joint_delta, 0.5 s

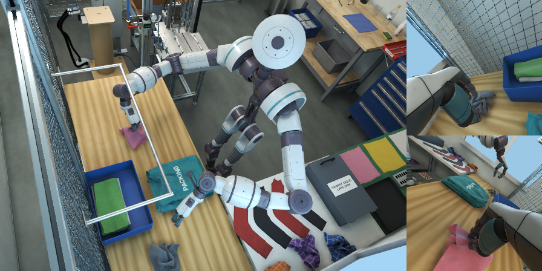R joints 42 43 -34 85 89 -82 -69, 642 -263 115, 0 5 -100, 1 100 5, 0, tips 20 41 154, 31 61 154, 6 61 154. L joints 55 64 -60 114 26 -76 78, 675 388 220, 16 7 -98, -88 -44 -17, 40, tips 21 -28 153, 30 -88 154, 5 -88 155. Torso joints 568. Base. Camera 1042 704 1669, -41 -39 -82, -85 49 19

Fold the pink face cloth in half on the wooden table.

R513512518539508495573500t505536486i497479490m501490494 L500500500500500500500499t500500500 B500500500
